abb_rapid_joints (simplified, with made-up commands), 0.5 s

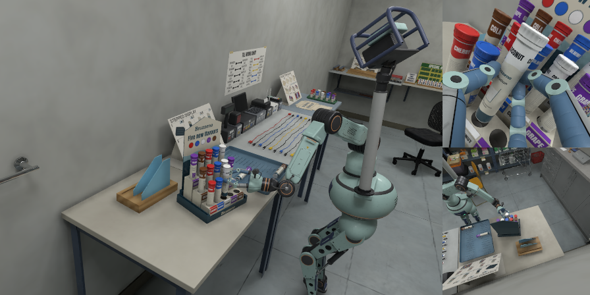R joints -66 57 87 -130 73 -119, 433 600 159, 95 32 0, 32 -95 0, 18, tips 0 -29 149, 7 8 148, -7 8 147. Torso joints 278. Base. Camera -80 1707 853, 41 -81 -41, -86 -49 11
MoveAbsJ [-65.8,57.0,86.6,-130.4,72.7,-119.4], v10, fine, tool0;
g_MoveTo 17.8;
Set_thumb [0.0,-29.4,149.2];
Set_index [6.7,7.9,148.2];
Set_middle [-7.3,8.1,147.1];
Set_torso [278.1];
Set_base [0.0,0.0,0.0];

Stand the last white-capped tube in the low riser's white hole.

MoveAbsJ [-65.6,59.9,85.2,-131.7,74.8,-117.8], v40, fine, tool0;
g_MoveTo 3.0;
Set_thumb [0.0,-1.8,137.4];
Set_index [3.4,-8.7,142.9];
Set_middle [-2.8,-8.5,140.3];
Set_base [0.0,0.2,0.0];
